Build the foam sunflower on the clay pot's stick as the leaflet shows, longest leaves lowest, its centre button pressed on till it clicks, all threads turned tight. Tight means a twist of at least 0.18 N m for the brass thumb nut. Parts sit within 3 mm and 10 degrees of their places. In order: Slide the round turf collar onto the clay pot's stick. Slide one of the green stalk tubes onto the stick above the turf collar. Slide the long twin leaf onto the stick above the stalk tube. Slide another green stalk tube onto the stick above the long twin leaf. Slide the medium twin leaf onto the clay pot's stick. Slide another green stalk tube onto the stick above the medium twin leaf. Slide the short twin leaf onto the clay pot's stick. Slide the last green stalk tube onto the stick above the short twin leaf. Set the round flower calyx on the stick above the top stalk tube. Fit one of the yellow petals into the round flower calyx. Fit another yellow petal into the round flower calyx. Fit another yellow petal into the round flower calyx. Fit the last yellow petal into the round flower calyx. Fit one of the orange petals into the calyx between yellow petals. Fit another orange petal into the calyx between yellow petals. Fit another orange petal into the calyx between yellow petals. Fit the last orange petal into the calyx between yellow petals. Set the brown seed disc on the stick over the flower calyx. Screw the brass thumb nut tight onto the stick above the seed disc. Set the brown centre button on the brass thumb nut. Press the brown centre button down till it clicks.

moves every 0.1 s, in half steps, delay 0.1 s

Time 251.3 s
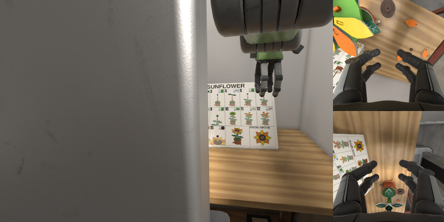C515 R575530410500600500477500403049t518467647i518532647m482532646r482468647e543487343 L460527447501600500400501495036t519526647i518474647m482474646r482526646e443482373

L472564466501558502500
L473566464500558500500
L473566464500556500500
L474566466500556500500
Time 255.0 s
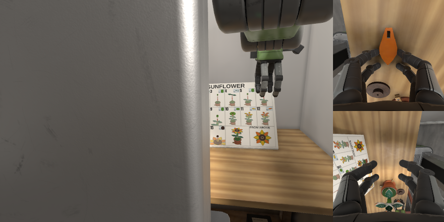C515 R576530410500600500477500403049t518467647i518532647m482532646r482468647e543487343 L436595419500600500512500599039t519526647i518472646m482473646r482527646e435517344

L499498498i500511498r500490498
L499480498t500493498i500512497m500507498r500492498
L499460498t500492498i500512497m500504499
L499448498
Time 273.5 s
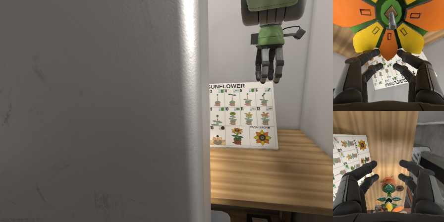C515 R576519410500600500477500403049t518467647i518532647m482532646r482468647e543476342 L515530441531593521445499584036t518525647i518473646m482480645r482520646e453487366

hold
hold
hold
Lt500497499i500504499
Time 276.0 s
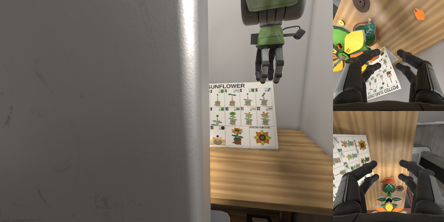C515 R576519410499600500477500403049t518467647i518532647m482532646r482468647e543475342 L473526456514599508446501584036t518526647i518474646m482474646r482526647e445481378

L420518524490500517500
L444512515495500514500
L473506507498500509500
L492500500
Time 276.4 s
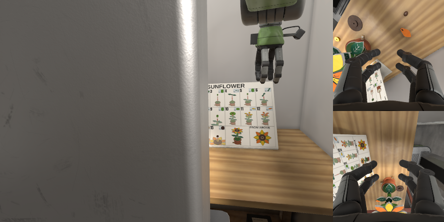C515 R575519410500600500477500403049t518467647i518532647m482532646r482468647e543475342 L456530461502600500446500584036t518526647i518474646m482474646r482526647e442479385

L499498498
hold
hold
hold
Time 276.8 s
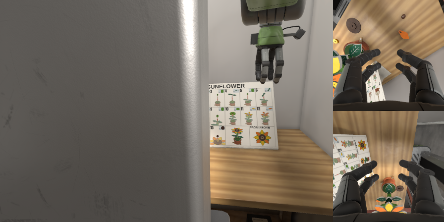C515 R575519410500600500477500403049t518467647i518532647m482532646r482468647e543475342 L455530461500600500446500584036t518526647i518474646m482474646r482526647e442479386

B499503498
B497512491
B494525481
B492538471
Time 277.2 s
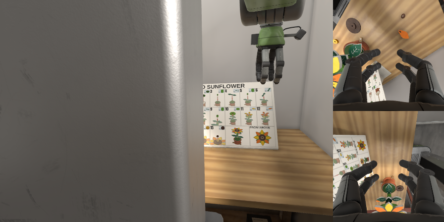C515 R575520408499600500475500403049t518467647i518532647m482532646r482468647e541475342 L455530462499600500447499585036t518526647i518474646m482474646r482526647e441479386

B490548463
L487500498 B488556458
B487559455
B487559456
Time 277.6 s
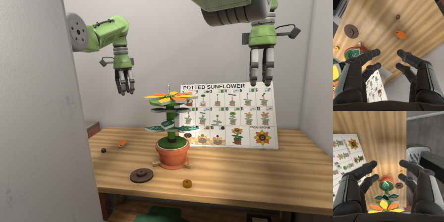C515 R563519398500600500465500406049t518467647i518532647m482532646r482468647e525475336 L449530464500600500456500590036t518526647i518474646m482474646r482526647e430479390

B489555458
B490548463
B492537471
B494524481
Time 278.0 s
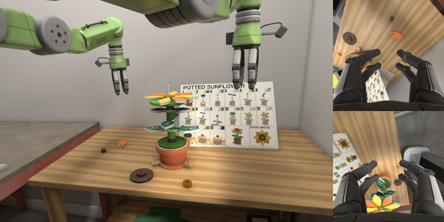C515 R550519389500600500455500411049t518467647i518532647m482532646r482468647e505475331 L445530468500600500467500594036t518526647i518474646m482474646r482526647e417479396

B497511491
hold
hold
hold
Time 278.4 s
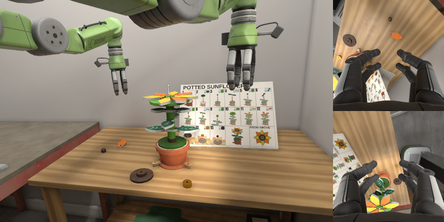C515 R548519387500600500452500412049t518467647i518532647m482532646r482468647e499475330 L444530468500600500469500595036t518526647i518474646m482474646r482526647e413479398

hold
hold
hold
hold
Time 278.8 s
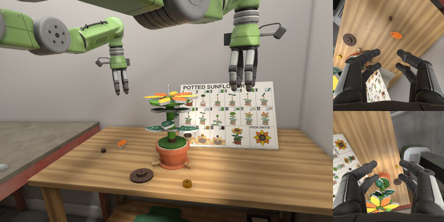C515 R548519387500600500452500412049t518467647i518532647m482532646r482468647e499475330 L445530468500600500469500595036t518526647i518474646m482474646r482526647e413479398

hold
hold
L499510503500490500500t500502500i500498500m500497500r500502500
L493524509500476500500t500508500i500492500m500492500r500508500
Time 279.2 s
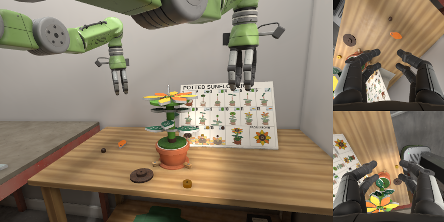C515 R548519387500600500452500412049t518467647i518532647m482532646r482468647e499475330 L445530468500600500469500595036t518526647i518474646m482474646r482526647e413479398

L486542515500460500500t500509500i500491500m500491500r500508500
L483554522500450500500t500506500
L482564525500444500500i500497500
L483566526502440499500
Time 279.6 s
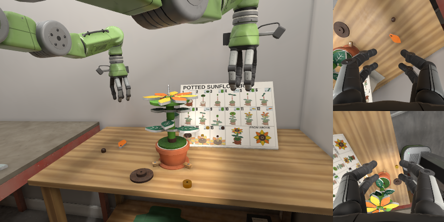C515 R548519387500600500452500412049t518467647i518532647m482532646r482468647e499475330 L442540472500600499443500582053t518535647i518466646m482466646r482534647e413480400

L483566526503438501500r500501500
L483566526503436501500
L483568526502436499500
L483568526502436499500
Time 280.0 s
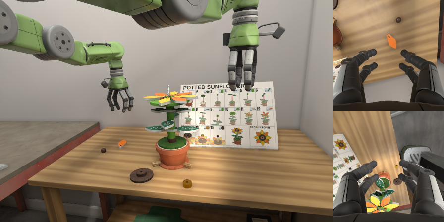C515 R548519387500600500452500412049t518467647i518532647m482532646r482468647e499475330 L439554478499600499413500549053t518535647i518465646m482465646r482535647e413482405

L483564526503440501500
L485558525503444501500
L488546519502456499500
L491530512502470499500
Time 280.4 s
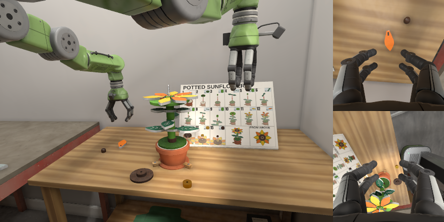C515 R548519387500600500452500412049t518467647i518532647m482532646r482468647e499475330 L436567483500600499401500510053t518535647i518465646m482465646r482535647e413483412

L494514506503484501500
hold
hold
hold
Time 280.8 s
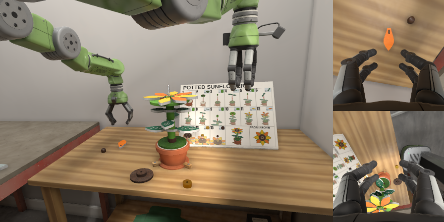C515 R548519387500600500452500412049t518467647i518532647m482532646r482468647e499475330 L435570485499600500400499500053t518535647i518465646m482465646r482535647e413482415

R499500498 L501500497
R499510498e502510503 L499510498e500514500
R499526498e502526503 L499526498e500530500
R499542498e501544502 L498542497e500544500
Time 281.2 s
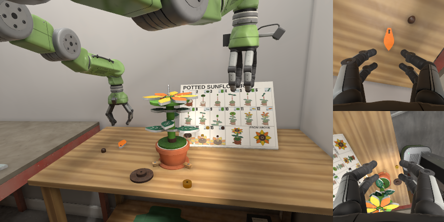C515 R548521387500600500452500412049t518467647i518532647m482532646r482468647e499476330 L435572485499600500400499500053t518535647i518465646m482465646r482535647e413483415

R499548498e501550502 L499548498e501546502
R499550498e501552502 L499550498e499546503
R498544497e501546502 L499542498e501546502
R498530497e502534503 L499528498e500534500
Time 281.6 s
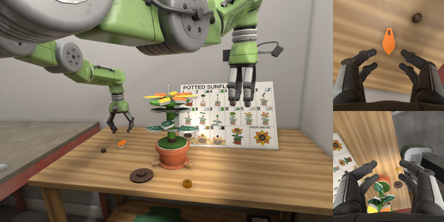C515 R548531387500600500452500412049t518467647i518532647m482532646r482468647e499486330 L435582485499600500400499500053t518535647i518465646m482465646r482535647e413493415

hold
hold
hold
R499500498
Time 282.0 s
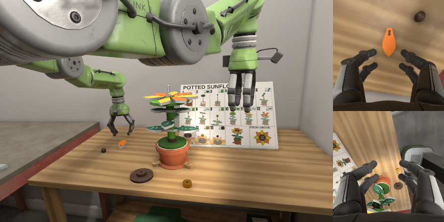C515 R548534387500600500452500412049t518467647i518532647m482532646r482468647e499490330 L435584485499600500400499500053t518535647i518465646m482465646r482535647e413497414

hold
L501502497
L501514497
L498528497
L498536497501500497500
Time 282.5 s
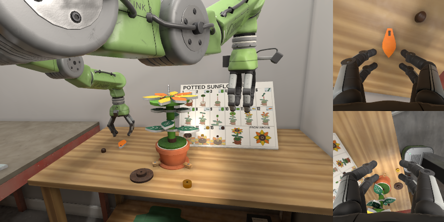C515 R548534387500600500452500412049t518467647i518532647m482532646r482468647e499490330 L435586484499600500400499500053t518535647i518465646m482465646r482535647e413497415

L498540497
L499536498
L499528498
hold
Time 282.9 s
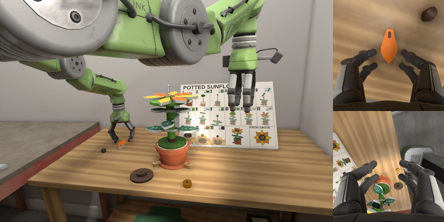C515 R548534387500600500452500412049t518467647i518532647m482532646r482468647e499490330 L435594484500600500400500500053t518535647i518465646m482465646r482535647e414498418

L498502497
hold
hold
Lt500496500i500504500m500503500r500496500
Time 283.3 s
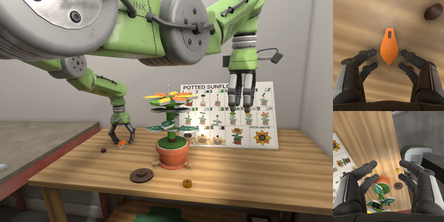C515 R548534387500600500452500412049t518467647i518532647m482532646r482468647e499490330 L435595485500600500400500500053t518535647i518465646m482465646r482534646e414498419

Lt500490500i500509500m500509500r500491500
Lt500488500i500512500m500511500r500488500
Lt500498500i500502500m500502500r500498500
Lt500495499i500507499m500507499r500493499
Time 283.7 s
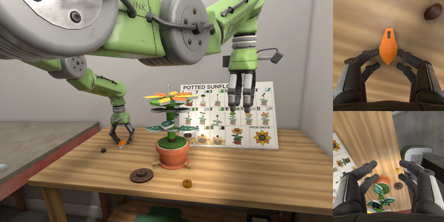C515 R548534387500600500452500412049t518467647i518532647m482532646r482468647e499490330 L435595485500600500400500500037t518526647i518472647m482473646r482527646e414498419

Lt500493498i500510498m500509498r500491498
L500496496i500510498
L500478496t500492498i500511497m500507498r500493498
L500454496500498500500t500491498i500511497m500504499r500496499
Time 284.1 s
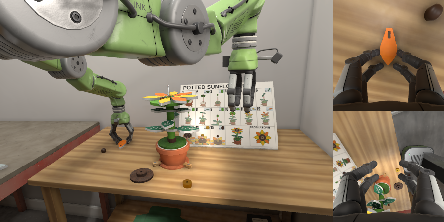C515 R548534387500600500452500412049t518467647i518532647m482532646r482468647e499490330 L435595484500600500400500500035t518525646i518474646m482481645r482519645e414498418

L502432492500494500500
L508420486500486500500t500492498
L517410478500474500500
L525404471500466500500
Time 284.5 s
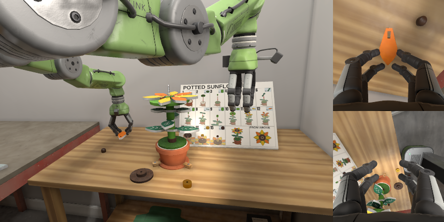C515 R548534387500600500452500412049t518467647i518532647m482532646r482468647e499490330 L436581483501600501400501493035t518524647i518474646m482484644r482516644e413498413

L528402469498462501500
L528404469497462499500
L527408470497462499500
L527412470497462499500
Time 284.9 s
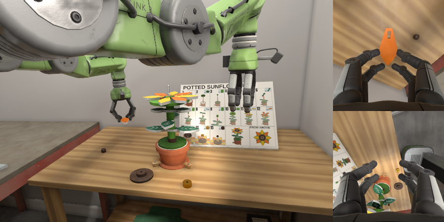C515 R548534387500600500452500412049t518467647i518532647m482532646r482468647e499490330 L442562477501600501406501467035t518524647i518474646m482484644r482516644e413493405

L525414471497464499500
L525414471497464499500e510468489
L525414471497464502500e512472493
Re501502502 L527412470497464502500e512466493
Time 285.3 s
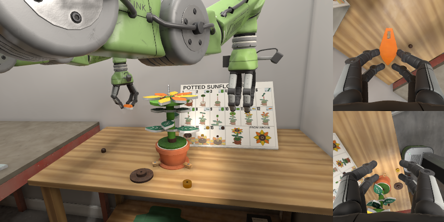C515 R548534387500600500452500412049t518467647i518532647m482532646r482468647e499490330 L447544472501600501417501444035t518524647i518474646m482484644r482516644e414486401

L527412468497462499500
L527418463497458499500e512470488
L526428457498456501500e512482488
L528440453498456501500e511486484
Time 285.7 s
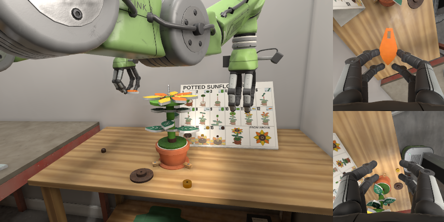C515 R548534387500600500452500412049t518467647i518532647m482532646r482468647e499490330 L453527465501600501436501424035t518524647i518474646m482484644r482516644e416479398

L528450449497456499500e508484479
Re501502502 L528464444497456499500e506490475
L527476443498454501500e505498474
L526486438498452501500e505508469
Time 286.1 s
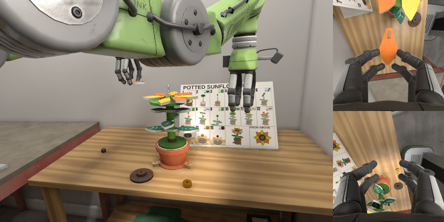C515 R548534387500600500452500412049t518467647i518532647m482532646r482468647e499490330 L459518455501600501462501407035t518524647i518474646m482484644r482516644e418477393

Re501500502 L526496434498452501500e502520468
L526504429499452498500e500526465
L526514426497452499500e499530463
L526520422498450501500
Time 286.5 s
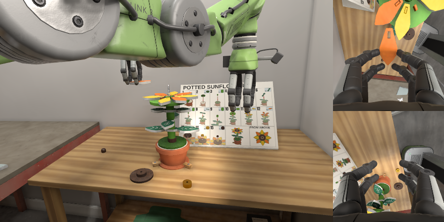C515 R548534387500600500452500412049t518467647i518532647m482532646r482468647e499490330 L464518442501600501495501400035t518524647i518474646m482484644r482516644e418481386

L526524422498450501500
L528524421497450499500
L527526419497450499500
L524524426500452500500
